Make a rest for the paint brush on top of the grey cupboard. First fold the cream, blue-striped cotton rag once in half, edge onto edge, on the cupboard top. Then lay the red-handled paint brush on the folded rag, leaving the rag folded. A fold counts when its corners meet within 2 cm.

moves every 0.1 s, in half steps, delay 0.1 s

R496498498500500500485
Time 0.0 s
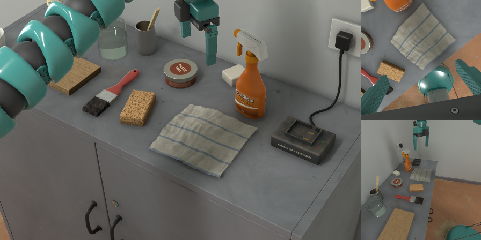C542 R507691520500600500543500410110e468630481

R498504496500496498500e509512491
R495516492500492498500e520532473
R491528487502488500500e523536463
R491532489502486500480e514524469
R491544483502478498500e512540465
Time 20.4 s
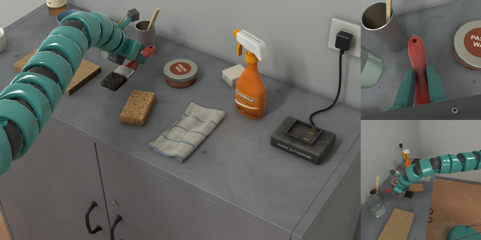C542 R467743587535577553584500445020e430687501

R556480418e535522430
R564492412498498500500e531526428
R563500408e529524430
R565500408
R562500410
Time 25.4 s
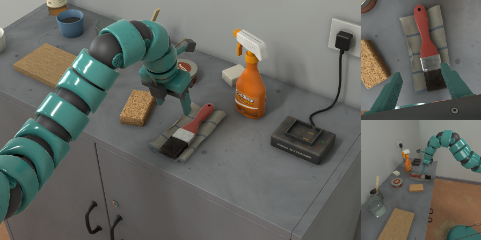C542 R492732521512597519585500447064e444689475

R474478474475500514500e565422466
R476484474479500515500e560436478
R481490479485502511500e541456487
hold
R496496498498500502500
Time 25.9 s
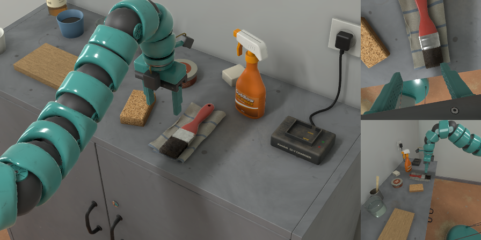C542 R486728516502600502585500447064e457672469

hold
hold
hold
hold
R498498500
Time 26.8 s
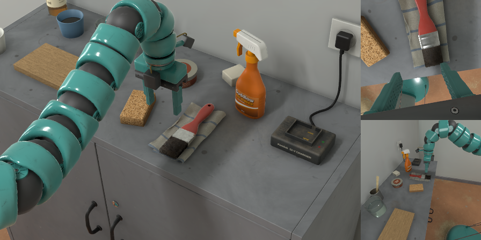C542 R486728516501600501585500447064e458671468

done
